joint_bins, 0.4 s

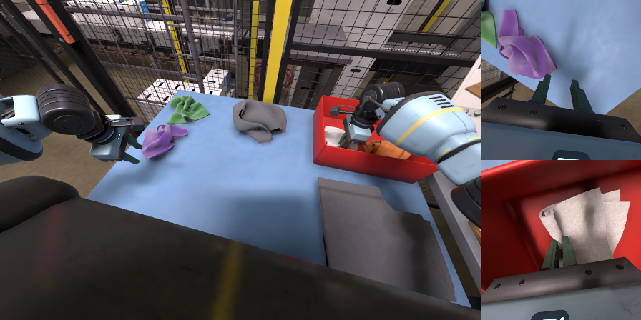R joints 103 24 -78 52 -103 86 115, 660 -252 37, 0 1 -100, 100 2 0, 9. L joints 96 88 -75 131 73 -78 -30, 400 410 107, 25 6 -97, -93 -26 -26, 39. Torso joints 406. Base. Head 14 54. Camera 184 18 500, 56 14 -81, 25 -97 0

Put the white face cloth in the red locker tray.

128 130 128 132 128 128 130 50 128 128 128 128 128 128 128 90 128 128 128 128 128 128
